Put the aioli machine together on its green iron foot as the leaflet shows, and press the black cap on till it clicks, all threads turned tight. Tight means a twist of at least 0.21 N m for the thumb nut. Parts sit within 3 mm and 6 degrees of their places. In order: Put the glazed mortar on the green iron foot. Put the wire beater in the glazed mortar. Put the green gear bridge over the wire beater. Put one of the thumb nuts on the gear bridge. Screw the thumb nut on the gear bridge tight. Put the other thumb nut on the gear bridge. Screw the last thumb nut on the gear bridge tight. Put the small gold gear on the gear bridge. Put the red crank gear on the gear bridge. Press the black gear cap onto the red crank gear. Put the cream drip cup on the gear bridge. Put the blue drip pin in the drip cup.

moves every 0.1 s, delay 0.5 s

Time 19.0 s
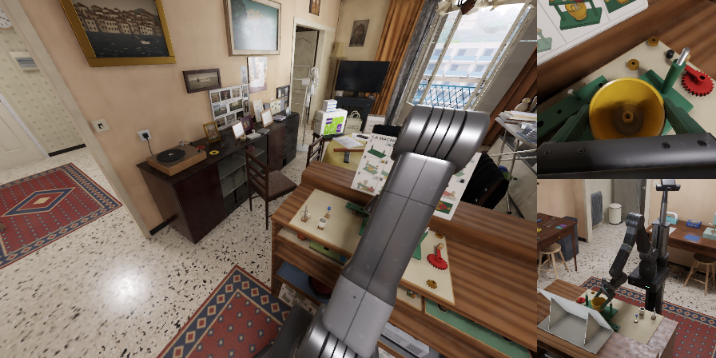C535 R635653379567569526537500407103e569533322

hold
hold
R499501500500500501510
hold
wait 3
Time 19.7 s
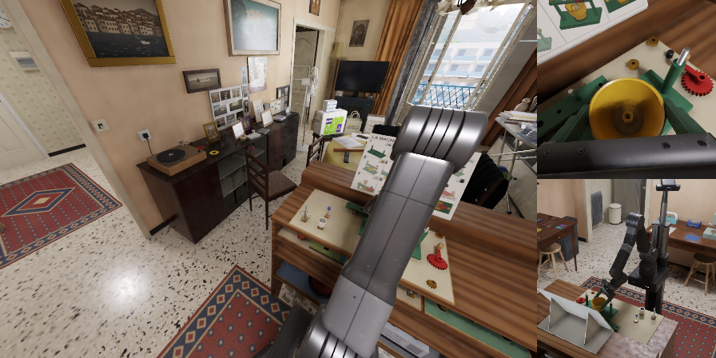C535 R635654379567569526537500407103e569533323

R499501498
hold
hold
hold
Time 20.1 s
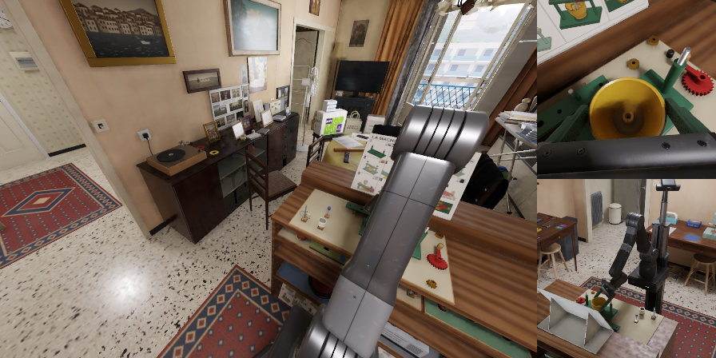C535 R635654380567570526537500407110e569533323

R496491498
R492480496
R491467495
R490460497500500500460
R481464502500501500460
